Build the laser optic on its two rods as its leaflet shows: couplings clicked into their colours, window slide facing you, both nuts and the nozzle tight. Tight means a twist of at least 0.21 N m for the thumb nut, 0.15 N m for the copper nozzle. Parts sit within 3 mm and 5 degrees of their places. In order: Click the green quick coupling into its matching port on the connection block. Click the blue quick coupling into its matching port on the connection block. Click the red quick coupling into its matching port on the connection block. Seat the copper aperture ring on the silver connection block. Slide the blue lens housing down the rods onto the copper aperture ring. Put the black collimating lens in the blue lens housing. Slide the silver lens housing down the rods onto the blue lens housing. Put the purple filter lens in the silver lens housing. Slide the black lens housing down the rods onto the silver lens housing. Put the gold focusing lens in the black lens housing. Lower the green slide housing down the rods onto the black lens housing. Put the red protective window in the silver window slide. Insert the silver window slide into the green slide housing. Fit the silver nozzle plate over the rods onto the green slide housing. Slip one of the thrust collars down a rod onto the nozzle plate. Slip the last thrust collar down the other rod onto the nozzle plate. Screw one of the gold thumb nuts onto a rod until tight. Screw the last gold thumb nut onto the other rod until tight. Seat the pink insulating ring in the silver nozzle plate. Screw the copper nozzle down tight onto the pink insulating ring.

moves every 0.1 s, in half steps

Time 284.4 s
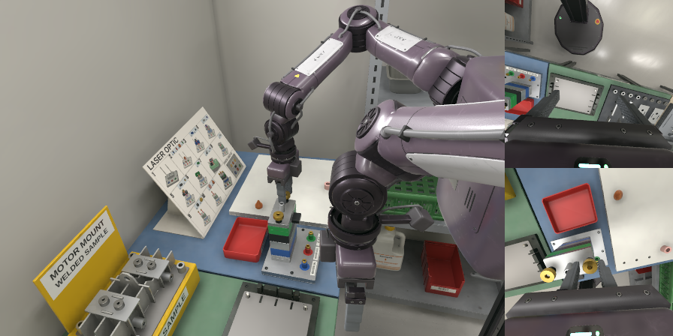C534 R504654442501600500536500593034e559555482 L522622339500600499487500401110e542518273

R503498500499392501500
R504498498500392500500
R503498497501392501500e494504497
R501498499500392500500
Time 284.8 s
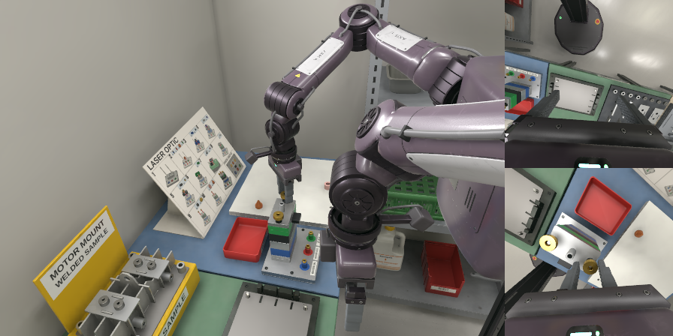C534 R505654442500600500456500590034e559554482 L522622339500600499487500401110e542518273

R503500500500392500500
R501498499500392500500e497504500
R501498499500392500500
R503498500500392500500
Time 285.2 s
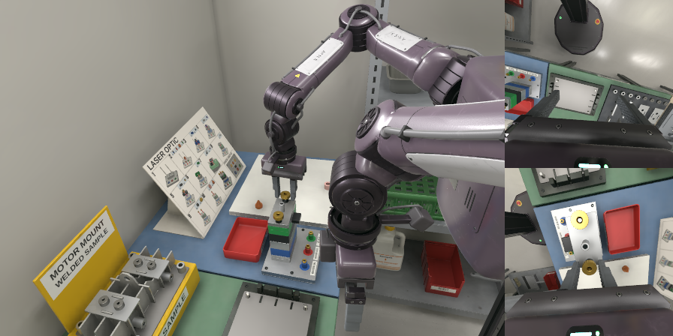C534 R504654442500600500404500529034e559554482 L522622339500600499487500401110e542518274

R503498500500392500500
R503498497500392500500
R503498497500398500500
R501498499500436500500
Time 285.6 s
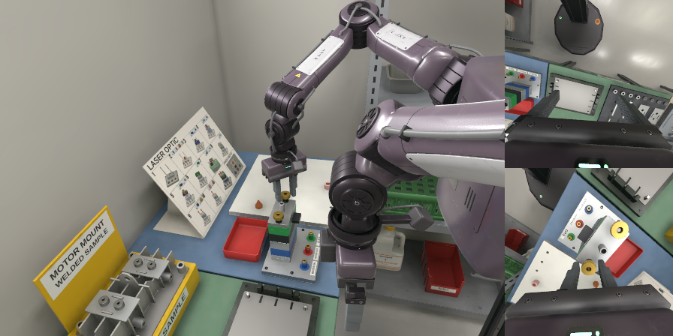C534 R505654442500600500411500455034e559552481 L522622339501600499487500401110e542518274

hold
R501498499500498500500
R501498499500500500465
hold
hold
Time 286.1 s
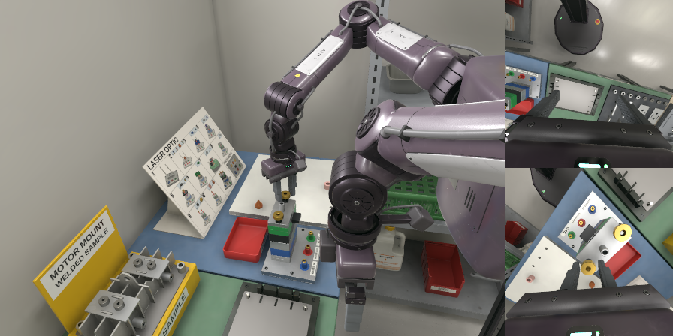C534 R504654442500600500412500452033e559552481 L522622339500600499487500401110e542518274

hold
hold
hold
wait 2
R501500499499546501500
